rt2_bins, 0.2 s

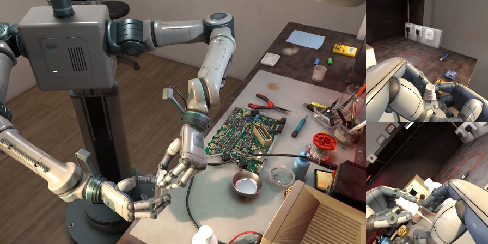R 610 288 113, -29 95 -5, 96 29 0, 43, tips 15 19 122, 24 76 123, 6 77 122, -9 32 78, -18 32 70. L 607 297 148, 28 -65 -71, -95 -32 -8, 16, tips 15 -30 122, 23 -61 122, 6 -62 122, -8 -28 64, -17 -31 57. Camera 1054 307 694, -76 6 -65, 7 100 0

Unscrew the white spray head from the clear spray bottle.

0 128 128 128 128 128 128 137 128 128 128 128 128 128 128 128 128 128 128 128 128 128 128 128 128 128 128 128 128 251 127 129 128 128 128 128 128 128 128 128 128 128 128 128 128
